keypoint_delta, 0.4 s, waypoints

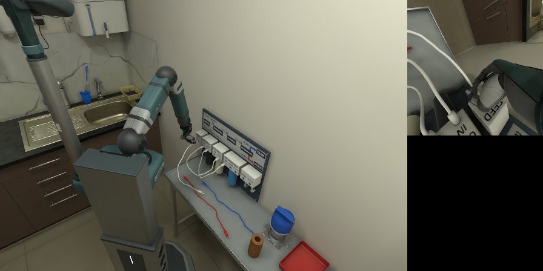R -38 956 1206, 64 77 -3, -56 50 66, 0, tips 18 38 106, 19 53 107, 7 45 63. Base. Camera 1933, 1 59 81, 100 -3 0

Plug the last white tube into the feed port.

R506494509502499503502499504t504526482i506477482m500500500 B500500500
